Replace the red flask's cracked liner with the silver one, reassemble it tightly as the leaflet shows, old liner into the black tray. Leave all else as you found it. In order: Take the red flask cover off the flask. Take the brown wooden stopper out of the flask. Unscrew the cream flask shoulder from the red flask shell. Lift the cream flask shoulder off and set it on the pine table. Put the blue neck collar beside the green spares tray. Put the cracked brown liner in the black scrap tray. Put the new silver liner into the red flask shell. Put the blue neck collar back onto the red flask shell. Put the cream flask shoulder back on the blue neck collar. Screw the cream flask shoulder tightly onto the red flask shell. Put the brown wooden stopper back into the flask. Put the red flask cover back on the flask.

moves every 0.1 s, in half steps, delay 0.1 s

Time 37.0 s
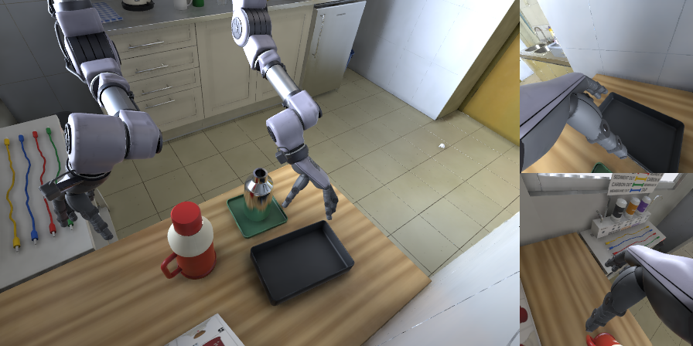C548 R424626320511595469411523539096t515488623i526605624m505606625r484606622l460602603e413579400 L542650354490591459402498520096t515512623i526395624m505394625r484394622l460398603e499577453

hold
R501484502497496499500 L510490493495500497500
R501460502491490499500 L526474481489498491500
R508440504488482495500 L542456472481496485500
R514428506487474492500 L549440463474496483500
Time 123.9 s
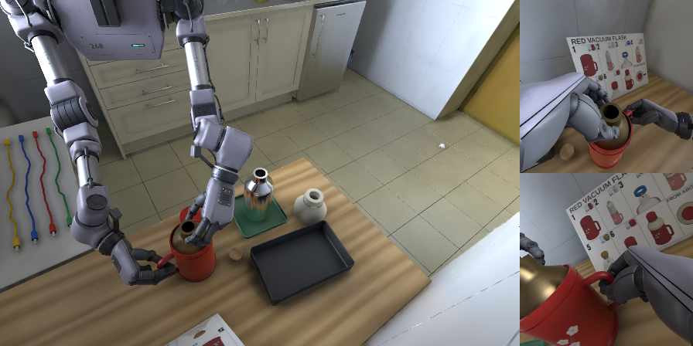C548 R455674321589542516517500401000t515545622i521552625m505547624r488543556l472540551e377629408 L470648334441579482471500596044t515483625i523424625m505424625r489460566l473462560e465644436

Lt500498500m500503500r500500501l500500499
Lt500496500i500505500m500504501r500500501
Lt500502500i500505500m500504500r500500501l500500501
Li500505500m500505500
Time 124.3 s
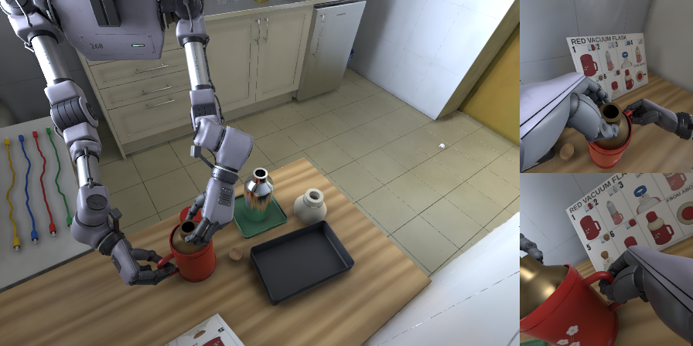C548 R455674321589542516517500401000t515545622i521552625m505547624r488543556l472540551e377629408 L470648334441579482471500596038t515480625i523427625m505427626r489460566l473462559e465644436

Li500499500m500506500
hold
Lt500495499i500502499m500501499
Lt501489498i499506499m500503498r500500498l500500498
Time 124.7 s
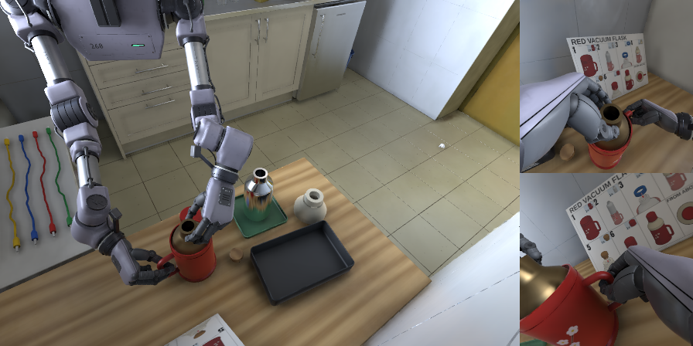C548 R455674321589542516517500401000t515545622i521552625m505547624r488543556l472540551e377629408 L470647334441579482471500596039t515482624i523427625m505431626r489460566l473462560e465644435

L498502501t501487498i499507499m500504498r500500497
L498496501t501489498m500505498l500500497
L500472500t501490499r500500497
L500442500r500500497l500500498
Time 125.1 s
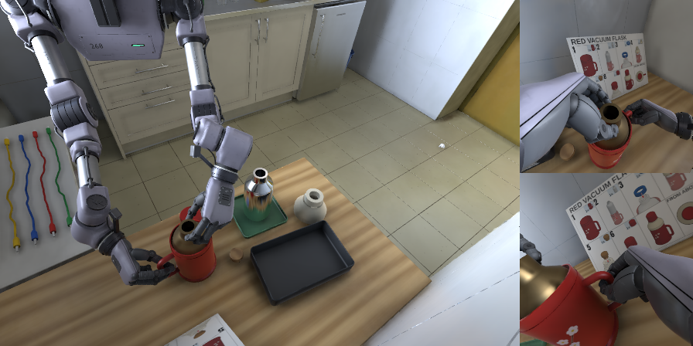C548 R455675321589542516517500401000t515545622i521552625m505547624r488543556l472540551e377629408 L470646334441579482471500596035t514480624i523429625m505430625r489460563l473462557e465644435

L501420497t502489498i499506499m500506498l500500498
L502410499t502487498i499507499r500500497l500500498
L502408499t502486498m500507498l500500498
L500408500i499508498r500499497l500499498
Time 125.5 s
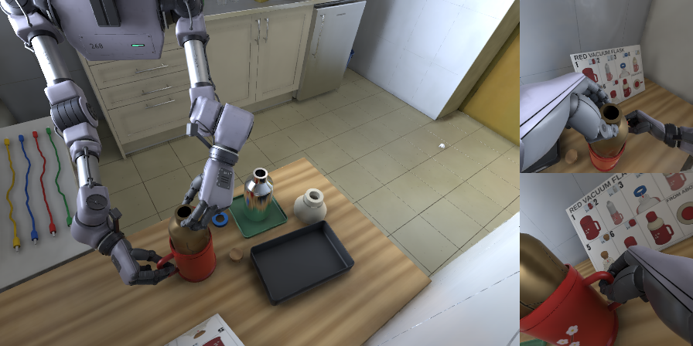C548 R455675321589542516517500401000t515545622i521552625m505547624r488543556l472540551e377629408 L470630334441579482471500596035t515480624i523429625m505430625r489460560l473462555e466639430

L500410500l500499498
L500414500
L501428497t502486497r500499498l500499498
L501448497
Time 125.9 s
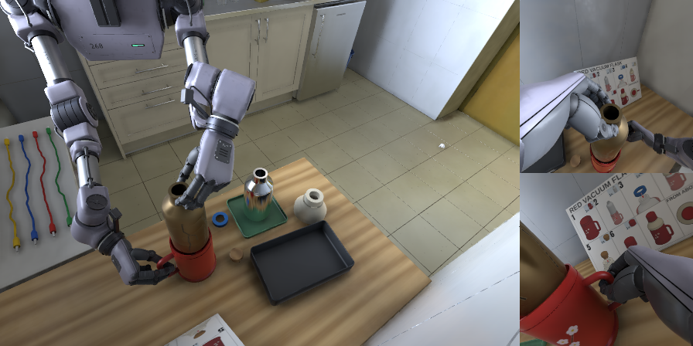C548 R455675321589542516517500401000t515545622i521552625m505547624r488543556l472540551e377629408 L470611334441579482471500596035t514480625i523430625m505431625r488459557l473461552e468630423

L500470500
L500488500
hold
L500498500
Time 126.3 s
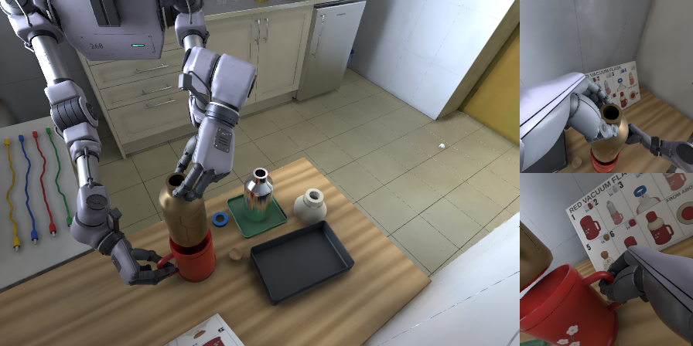C548 R455675321589542516517500401000t515545622i521552625m505547624r488543556l472540551e377629409 L470606334441579482471500596035t514480624i523430625m505431625r488458556l472461551e468625420

L500498500
hold
L502498499
L515498500500498500500
L530498501500496500500
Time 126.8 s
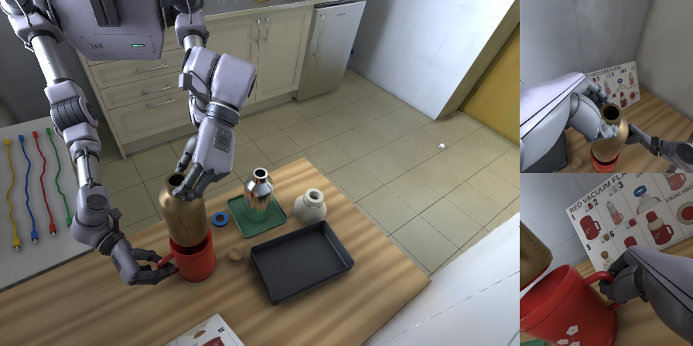C548 R455675321589542516517500401000t515545622i521552625m505547624r488543556l472540551e377629408 L470606334441579482471500596035t515480624i523430625m505431625r488458556l472461551e468625420

L549500503500496500500
L566500504498494501500
L583500505498492501500
L598504505501490502500
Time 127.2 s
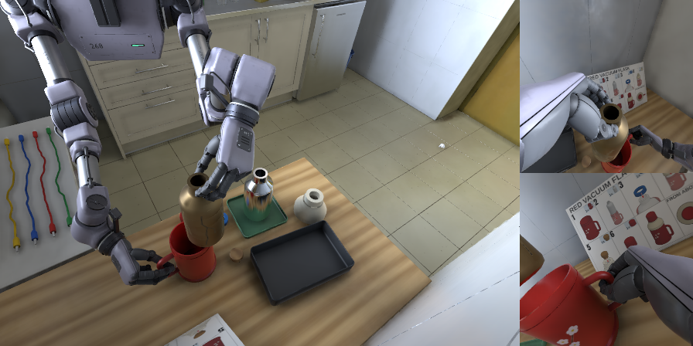C548 R455675321589542516517500401000t515545622i521552625m505547624r488543556l472540551e377629408 L485606335442579479466501594035t514480624i523430625m505431625r488458556l472461551e479624424

L607510506501488502500
L609514507498488501500
L607520506498490501500
L605526507498490501500
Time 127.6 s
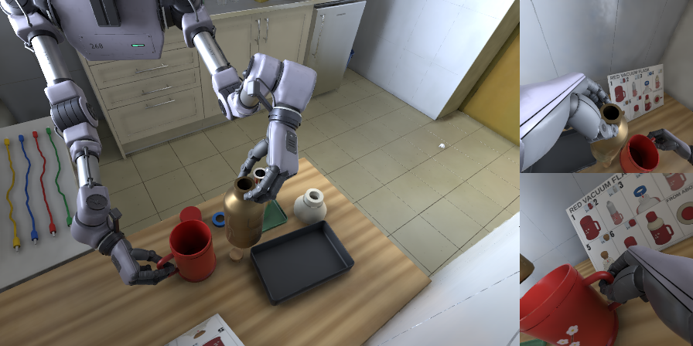C548 R455675321589542516517500401000t515545622i521552625m505547624r488543556l472540551e377629408 L506609336443578475460500592035t514480624i523430625m505431625r488458556l472461551e490621428

L602534505498488501500
L600542506498488501500
L596546505499488503500
L590550505501488502500
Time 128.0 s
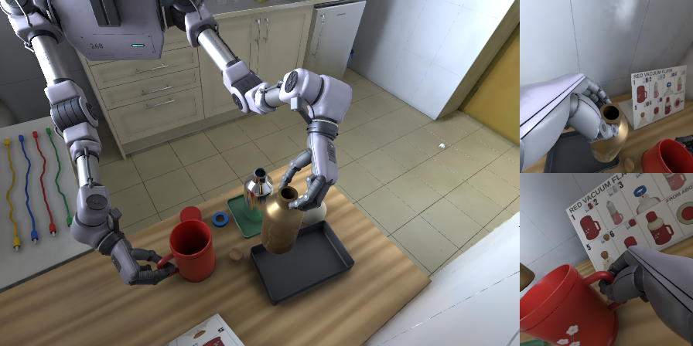C548 R455675321589542516517500401000t515545622i521552625m505547624r488543556l472540551e377629408 L527617338444577470453500588035t514480624i523430625m505431625r488458556l472461551e500617434

L575556504500490500500
L558556503497494499500
L542562501499494498500
L528560502500496500500t503486497m500506498r500499500l500499500
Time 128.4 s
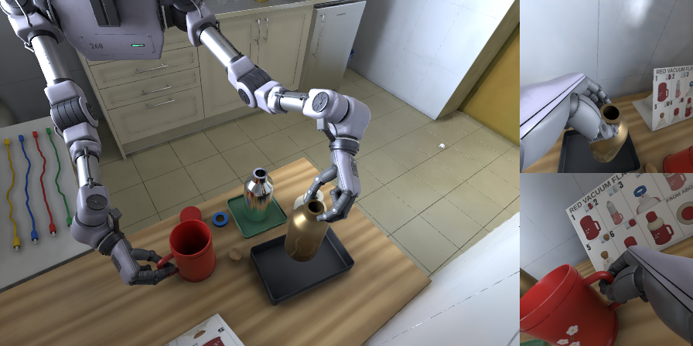C548 R455675321589542516517500401000t515545622i521552625m505547624r488543556l472540551e377629408 L543629339445576466448500585035t514480624i523430625m505431625r488458556l472461551e505613436

L515562500500498500500
L506558500
L500550500
L499542498
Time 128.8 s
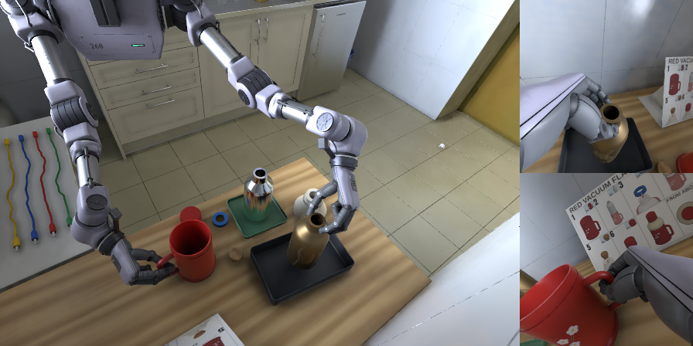C548 R455675321589542516517500401000t515545622i521552625m505547624r488543556l472540551e377629408 L546642339446577466447500585035t515480624i523430625m505431625r488457556l472460551e504614436

L499526498
L501516497
L502510499
L500504500
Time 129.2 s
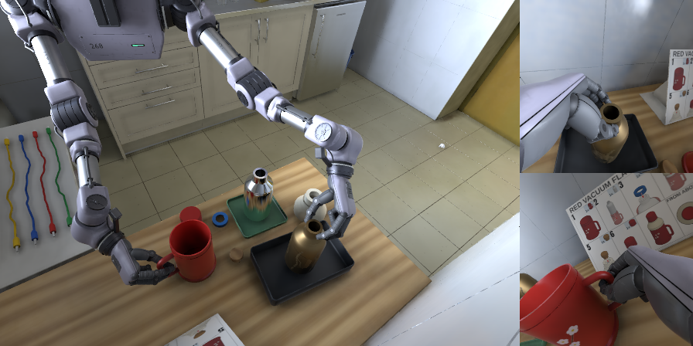C548 R455675321589542516517500401000t515546622i521552625m505547624r488543556l472540551e377629408 L546648339446577466447500585035t515480624i523430625m505431625r488457556l472460551e504615436

L495500497
L492502496t501489498i500506499m500504499
Lt500496500i500502500m500501500
L499500498t500501500i500499500m500499500
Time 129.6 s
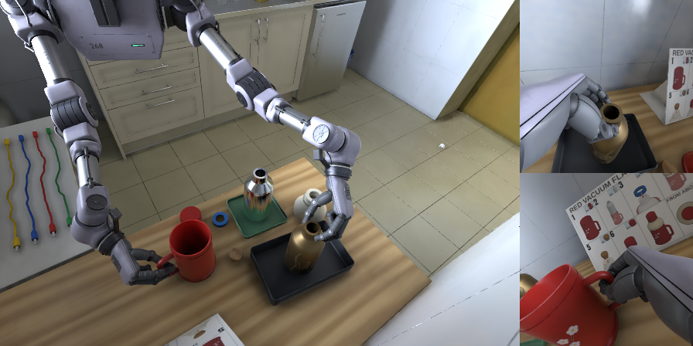C548 R455675321589542516517500401000t515545622i521552625m505547624r488543556l472540551e377629408 L545649338446577465447500585035t515480624i523429625m505431625r488457556l472460551e503616436

hold
Li500499500m500499500
Lt500501500i500499500m500499500
Lt500503500i500497500m500497500
Lt500506500i501493500m500491500r500501503l500501502
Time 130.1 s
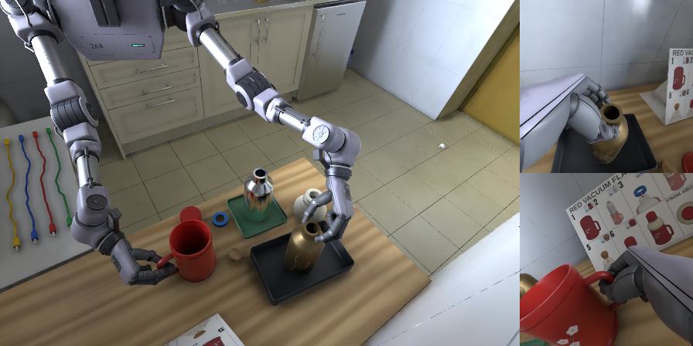C548 R455675321589542516517500401000t515546622i521552625m505547624r488543556l472540551e377629408 L545649338446577466447500585039t515483624i523428625m505429625r488457556l472460551e503616436

Lt500508500i501490500m500488500r500501505l500501504
Lt500508500i501490500m500488500r500501505l500501504
Lt500505500m500493500r500501506l500501505
Lt500502500r500501505l500501504
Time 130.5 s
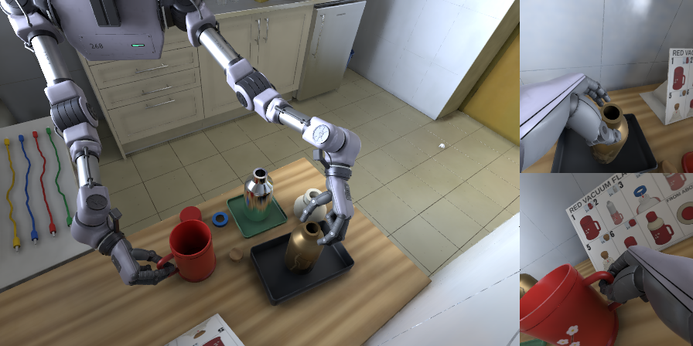C548 R455675321589542516517500401000t515545622i521552625m505547624r488543556l472540551e377629408 L545649338446577466447500585061t515492625i524416625m505416625r488459562l473461556e503616436

Lr500501504l500501504
Ll500501502
hold
hold
L506476505
